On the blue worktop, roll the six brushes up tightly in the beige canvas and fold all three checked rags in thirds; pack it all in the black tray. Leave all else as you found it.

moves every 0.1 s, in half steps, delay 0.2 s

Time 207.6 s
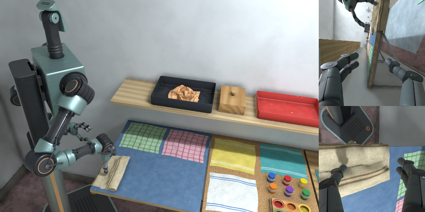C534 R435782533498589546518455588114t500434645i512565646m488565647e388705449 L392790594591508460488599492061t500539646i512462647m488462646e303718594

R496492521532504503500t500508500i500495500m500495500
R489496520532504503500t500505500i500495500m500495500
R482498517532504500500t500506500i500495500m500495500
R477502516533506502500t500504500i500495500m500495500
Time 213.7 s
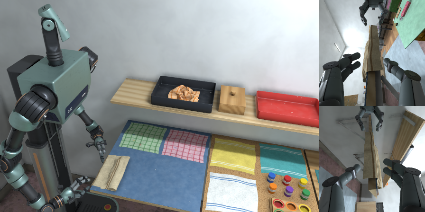C534 R407799504572501570503400499052t500465645i512534647m488534647e333727477 L420799556531502405497600501052t500535645i512466647m488466647e367727615

R514504496500498500500 L510508497500502500500
R526506492500496500500 L519514493500504500500
R531504489500496500500 L529510490500506500500
R532500488500496500500 L531504489
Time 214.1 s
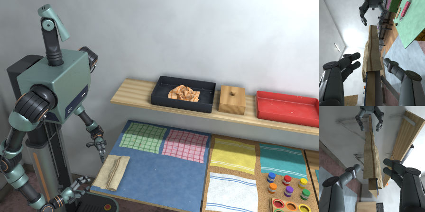C534 R409800504571501571503400499052t500465645i512534647m488534647e336729477 L421801555531502405497600501053t500536645i512466647m488466647e369729615

R527494491 L527494494500502500500
R522488494 L520486495
R508482498 L512480497
R500480500 L502478499
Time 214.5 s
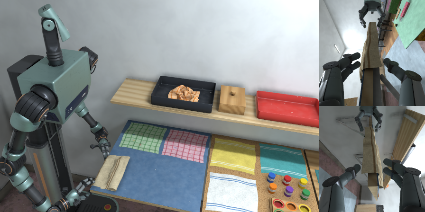C534 R415799502569501572503400499052t500465645i512534647m488534647e338730475 L427801553528502404497600501053t500536645i512466647m488466647e372730614

R494484501 L496482500
R489488502 L492486502
R486494504t500504500i500497500m500497500 L490490503t500496500i500503500m500503500
R486496504t500503500 L488492503t500497500
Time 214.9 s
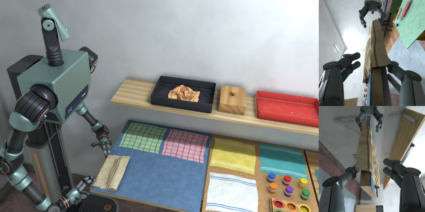C534 R415796502569502572503400499052t500465645i512534647m488534647e335728475 L427797553528502404497600501053t500536645i512466647m488466647e369728616

R489496504i500498500m500498500 L490494503m500502500
R492496502t500506499i500495499m500495499 L492492502t500494499i500505499m500505499
R496492500t500508498i500494499m500494499 L494490501t500498500i500501500m500501500
R498490501t500505500i500495500m500495500 L498490501t500497500i500503500m500503500
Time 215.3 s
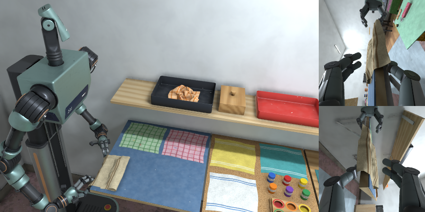C534 R412795503569502572503400499047t500468646i512532647m488532647e333727476 L425795554528502404497600501048t500533645i512468647m488468647e367727617

R500490500t500503501i500496501m500496501 L500490500t500498500i500503500m500503500
R500490500t500502501i500496501m500496501 L502492499t500496500i500505500m500505500
R502490499t500503500i500496500m500496500 L502494499t500496500i500505500m500505500
Ri500498499m500498499 L503494501t500496500i500505500m500505500
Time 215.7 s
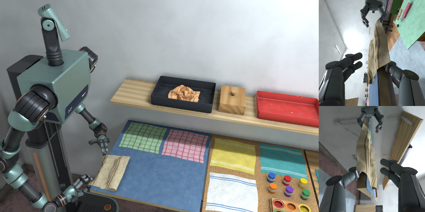C534 R412793503569502572503400499035t500474645i512526647m488526647e331726476 L424793554528502404497600501040t500529645i512472647m488472646e365726617

R502496499t500506499i500495499m500496499 Lt500500501i500501500m500500501
Rt500501500i500499500m500499500 L500498500t500497499i500503499m500502499
Rt500503499i500497500m500497500 Lt500498500i500502500m500502500
Rt500498501i500500501m500500501 Lt500497499
